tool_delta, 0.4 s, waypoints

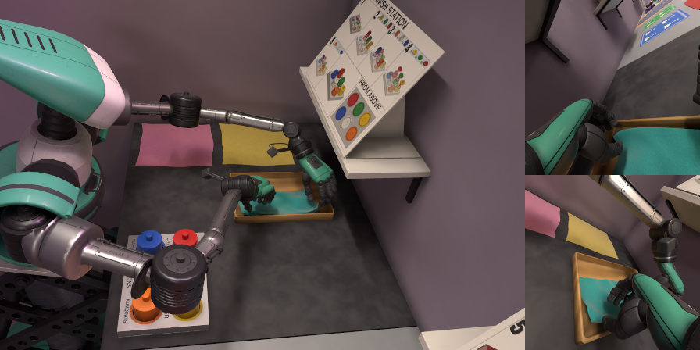R 55 866 916, 8 98 16, 46 -18 87, 26, tips 15 26 124, 21 67 125, 4 68 125, -13 68 122, -27 70 109. L 245 864 946, 17 97 -17, -64 24 73, 27, tips 15 -26 124, 21 -68 126, 4 -67 125, -12 -68 121, -28 -70 109. Base. Camera 1694, 6 64 77, 100 -10 0

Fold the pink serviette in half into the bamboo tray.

R523490452496499506506t500496500i500504500m500504500r500505500l500505500 L498520450514500500506t500504500i500496500m500496500r500496500l500496500 B500500500
